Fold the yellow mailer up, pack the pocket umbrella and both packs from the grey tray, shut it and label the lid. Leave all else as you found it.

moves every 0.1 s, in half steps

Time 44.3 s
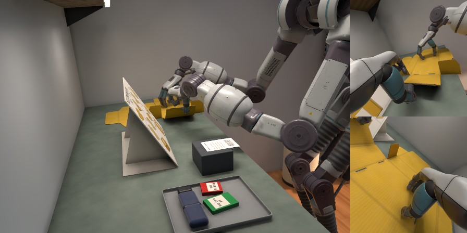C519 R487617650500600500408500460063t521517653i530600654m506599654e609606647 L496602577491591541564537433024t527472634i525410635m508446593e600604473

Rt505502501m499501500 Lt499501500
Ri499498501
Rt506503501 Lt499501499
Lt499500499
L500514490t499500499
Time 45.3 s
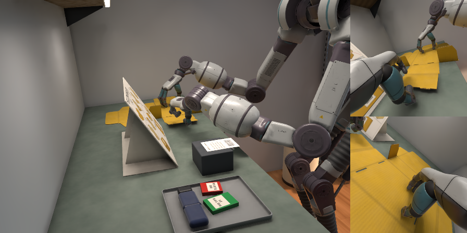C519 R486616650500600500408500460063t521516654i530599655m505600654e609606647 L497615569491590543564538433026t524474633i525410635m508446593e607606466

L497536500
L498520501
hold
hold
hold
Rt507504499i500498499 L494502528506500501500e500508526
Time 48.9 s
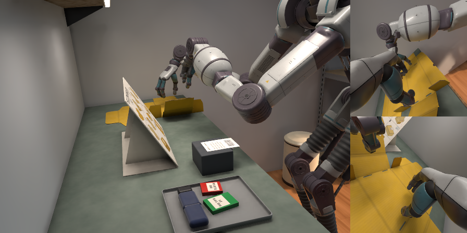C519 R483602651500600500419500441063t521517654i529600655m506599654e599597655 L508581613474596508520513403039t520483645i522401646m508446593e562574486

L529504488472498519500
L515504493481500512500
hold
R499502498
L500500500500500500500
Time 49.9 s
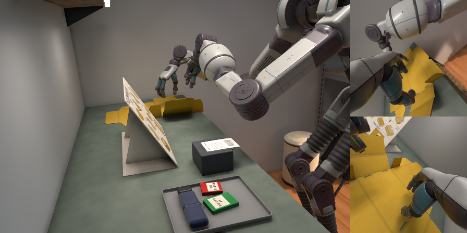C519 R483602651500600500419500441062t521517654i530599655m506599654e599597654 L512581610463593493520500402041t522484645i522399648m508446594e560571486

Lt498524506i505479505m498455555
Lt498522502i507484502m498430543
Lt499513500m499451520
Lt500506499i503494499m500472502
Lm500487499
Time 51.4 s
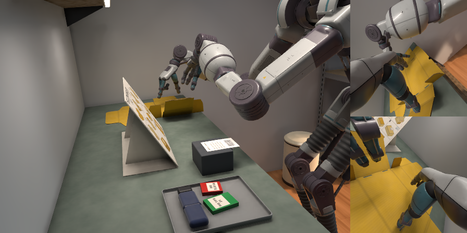C519 R483602651500600500419500441085t521487652i522629653m508555595e599597654 L512581610463593493520500402119t521514652i530371653m506370655e560571486

hold
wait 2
Rt500506501i500499500 L504502502t500499500i500505501m500501500
Rt500510501i499496501 L509504505t500495501i500509501m500505500
Rt500512501i499493501 L511506507t500492502i500511501m500508500
Rt500511500i500491501 L511508507t500491501i500510500m500510500
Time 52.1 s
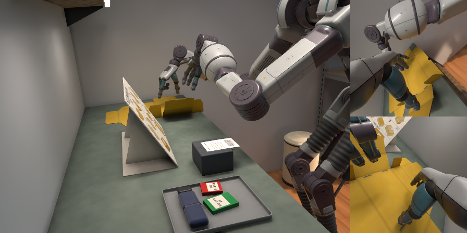C519 R483602651500600500419500441073t521496653i521625654m509555593e599597654 L514582611463593493520500402112t522510653i530380655m506374655e560572487

Rt500511501i500490501 L508508507t500490501i500510500m500510500
Rt500511500i500490500 L509508508t500489500i500510500m500511500
Rt500510499i500490500 L508508507t500489500i500510500m500511500
Rt500510493i500490500 L509510505t500490500i500511500m500511500
Rt502511485i500490495 L509510505t500490500i500511500m500511500
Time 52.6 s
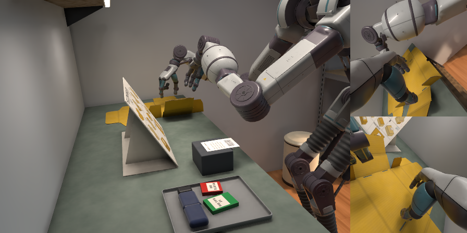C519 R483602651500600500419500441048t522513651i521608654m509555593e599597654 L516584613463593493520500402078t522493654i530396655m506392655e561573488

Rt502510482i501490489 L509510505500498500500t500490500i500511500m500511500
Rt501504490i502490485 L506512505t500491500i500511500m500511500
Rt501504494i503491486 L505514504t500491500i500511500m500510500
Rt501506497i500500503 L505514504t500491500i500505500m500510500
Rt501512496i500495505m500500497 L505512504t500490500i500505500m500511500
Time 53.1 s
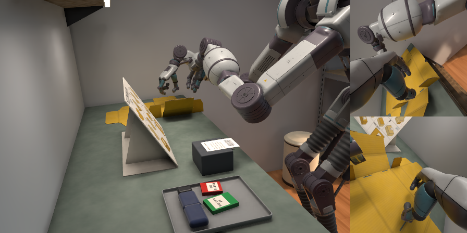C519 R483602651500600500419500441029t524524635i524592637m509555593e599597654 L518586614463593492521500402050t522480654i530412655m506407655e563575489

Rt500500499i501498496m500499500 L504512502t500490500m500505500
Ri501499492m500500501 L504512502t500496500i500503500m500504500
Rt500495501i501502493 L501514502t500496500
Rt500501500i500501500 L501514502t500495498i500504499m500503499
Rt501509498i501493499m500500497 L501514502t500498500i500501500m500501500
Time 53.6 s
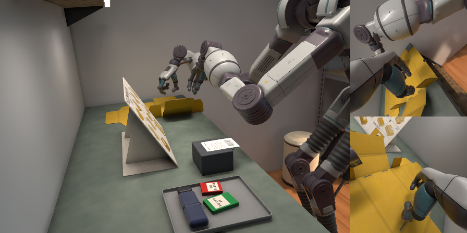C519 R483602651500600500419500441026t524527633i525592636m509555593e599597654 L518590615463593492521500402032t522469653i530417654m506416654e564577489

Rt500499500i500498499m499500500 L502516499t500496499i500502499m500502499
Rt500502500i501496498m500500499 L499530498t501487497i500508498m500504499
Rt499495501i499503500m500500502 L496544498t500499500i500502500m500503500
L494552499t499499501i500501501m500503501
L492552499t499502502i500500502m500503501
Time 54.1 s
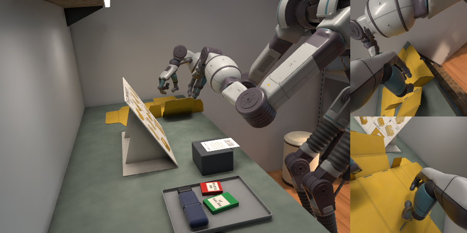C519 R483602651500600500419500441023t524528633i525589635m509555592e599597654 L518597614463593492520500402020t522462652i530422653m506420654e567580488

Ri500501500 L494554499t500498501i500503501m500504500e514514492
L496550498t500495499i500503499m500502499
L497532500t501482495i500511496m500507498
Lt500497499i500502499m500501500
Lt501493498i500505499m500502499
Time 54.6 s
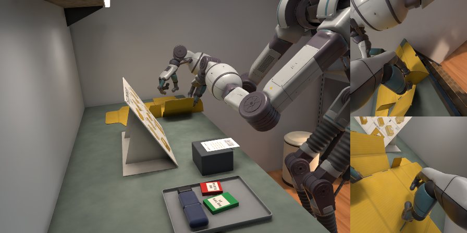C519 R483602651500600500419500441026t524527633i525590635m509555593e599597654 L517608614463593492520500402003t522452651i530429652m506427653e569583486

Lt502487495i500509497m500504498
Lt503474489i499518493m500509496
hold
Li499517493
Lt503478490i500517493m501507497
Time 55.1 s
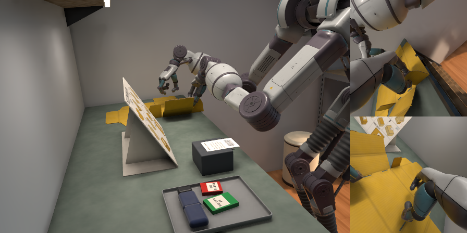C519 R483602651500600500419500441026t524527633i525590635m509555593e599597654 L517608614463593492520500402000t522448650i528431652m505429652e569583486

Li500518493
Lt503477490m501508498
hold
Lt504476490i501519492m500508497
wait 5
L502498499
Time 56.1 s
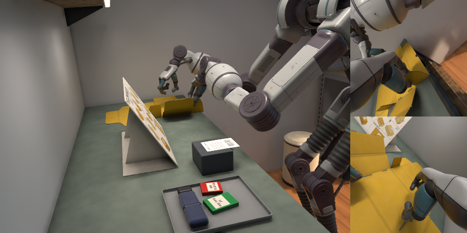C519 R483602651500600500419500441026t524527633i525590635m509555593e599597654 L517608614463593492520500402000t522449651i529432653m505430653e569583486

L503496498
hold
hold
hold
R510500487500504500500 L504500482500504500500
R521500471500510500500 L508500461500508500500
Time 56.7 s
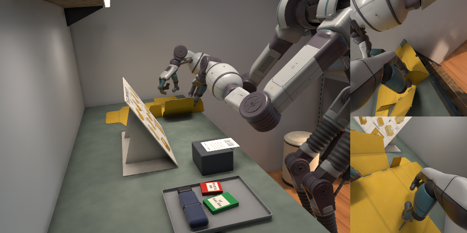C519 R484602650500600500418500442026t524527633i525590635m509555593e600598654 L518607612463593493519500402000t522449651i529432653m505430653e570583485

R534500449500516500500 L510500431500514500500
R542500437501520502500 L515498415500520500500
R546500429500522500500e543540454 L515498405500522500500
R547500430500522500500e541538448 L515500405500524500500
R546500429500522500500 L513500409499524498500
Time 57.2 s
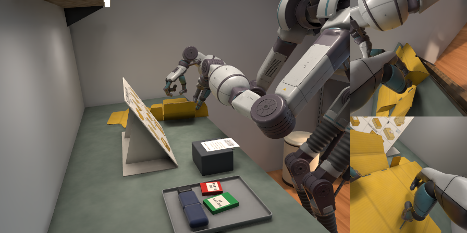C519 R495601634499600500409499458026t524526633i525591635m509555593e609607644 L521607591461592500501500400000t522449651i529432653m505430653e573580462

R546502429500522500500 L511500410499524498500
R546502429500522497500 L511500410500522497500
R546502429500522497500 L510500409500522497500
R546500426502522499500 L508500410500524500500
R546500429500520500500e541514484 L508500413500524500500
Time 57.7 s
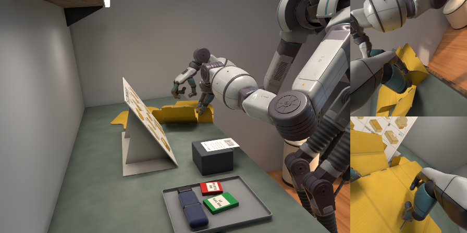C519 R507602616499600500403499477026t524526633i525591635m509555593e619614632 L524607569462592507481500402000t522449651i529432653m505430653e580572440

R537502441500516500500e532508498 L506500429499518498500
R527502459500512500500 L505498451499514498500
R514502476499508498500 L502500476
L500500490
hold
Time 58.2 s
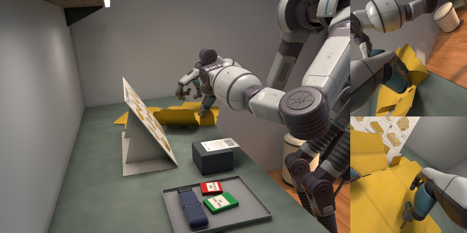C519 R512602608499600500401499485026t524526633i525591635m509555593e624616630 L525607560463592510474500404000t522449651i529432653m505431653e584567430

hold
Lt503476489i500520491m501509496
R501500502 L500500500500502500500
R505500504500502500500 L498500501500504500500
R506502505500506500500 L497500502500506500500
R509502505500506500500 L498500504500506500500e491492502
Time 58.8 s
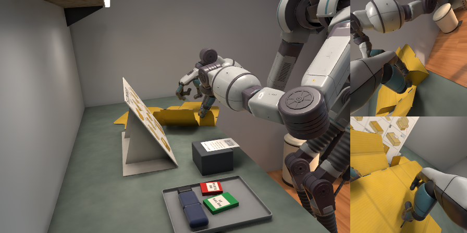C519 R512602609500600500401499487026t524526633i525591635m509555593e625616630 L525607560464593511471500404000t522449651i528432653m506431653e583566430

R503502513500502500500 Lt501487495i501510496m500504498
R493502523500494500500 L498500501500502500500t499500500i500501500m500499500
R483502533498488501500 L498492501t500501500i499500500
R480504536498486501500 L498478501i499500500m500499500
R480504536498486501500 L500452500m500501500
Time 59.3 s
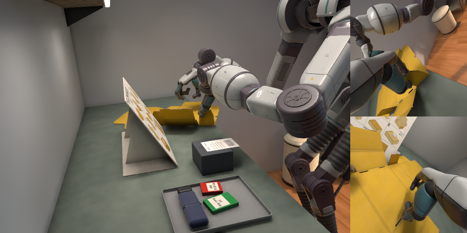C519 R510602615499600499402499481026t524526633i525591635m509555593e625615634 L524606561464593512469500405001t522451651i528430654m506430653e582565430

R481504535497486502500 L502426499m500500499
R480502536497486502500 L492422509500492497500t500503500i500497500m500496500
R480504536497486502500 L475444527502478493500t500510501i501490500m500491501
R480506536498486501500 L463472544504466489500t500517502i502485500m500488502
R480508536498486501500 L456488552504460489500t500516501i501486500m500487501
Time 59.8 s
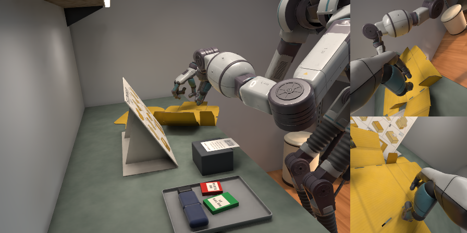C519 R505603623498600497405497469026t524526633i525591635m509555593e622612642 L521591565467594509482503402019t522460652i529421654m506421654e576562434

R480506536498486501500 L455496550504460489500t500514501i501488501m500488501
R481506535497486502500 L455498550504460489500t500512501i500489501m500488500
R481506535497486502500 L451502548505460491500t500512501i500489501m500489500
R481506535497486502500 L450506546505460491500t500510500i500492500m500491500
R480508536498486501500e486488518 L448512540505460491500
